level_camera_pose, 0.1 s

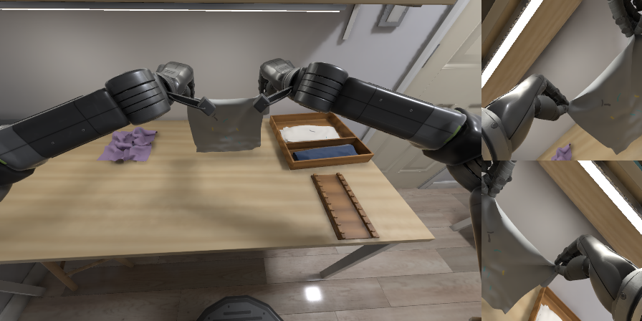R 72 218 491, -8 78 62, -37 -61 70, 0, tips 15 38 125, 22 50 125, 3 48 126, -13 47 122, -28 49 109. L -143 218 462, -8 78 62, -18 60 -78, 0, tips 15 -39 124, 21 -47 124, 4 -50 126, -12 -47 122, -28 -49 109. Base. Head -3 36. Camera 495, 1 72 69, 100 -1 0
R518555373492578562463439570000t500500500i500500500m500500500r500500500l500500500 L464555366492578562482560422000t500500500i500500500m500500500r500500500l500500500 B500500500 E500500

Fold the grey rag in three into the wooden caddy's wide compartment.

R518550375491575566463436567000t501514495i499493498m501497499 L464550367491575565483563425000t501489497i499505498m500504498l500499500
